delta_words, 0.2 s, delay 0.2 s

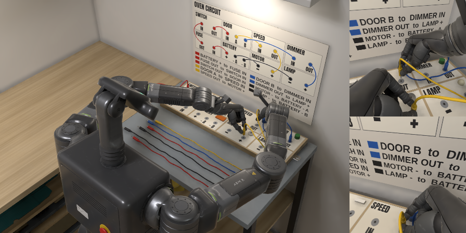R 291 1115 1274, -43 82 39, 67 0 74, 0, tips 14 36 125, 16 58 126, 6 45 66, -10 41 59, -21 41 53. L 217 1116 1211, 42 82 -38, -67 0 -74, 1, tips 14 -32 125, 17 -52 126, 7 -44 66, -10 -42 59, -21 -41 53. Base. Camera 1186, -3 65 76, 100 5 0

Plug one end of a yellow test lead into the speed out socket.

R right 0 tipaway 0t501505499i501495498m500499501r500500501l501500501 L left 1 close 1t502492498i501505499m500500501r500500500l501500501 B500500500
